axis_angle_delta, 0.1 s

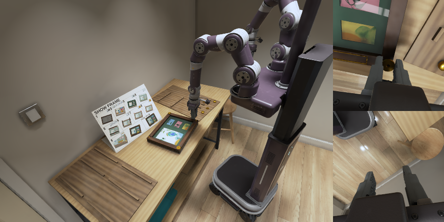R 314 -268 317, 1 0 -100, 98 -18 1, 50. L 339 260 80, 0 0 -100, 36 -93 0, 22. Base. Camera -336 969 870, 65 -46 -60, -63 -77 -9

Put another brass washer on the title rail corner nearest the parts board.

right position: 0.0 0.0 0.0
left position: -0.1 0.0 -0.1; gripper: 1.6
base: 0.0 0.0 0.0
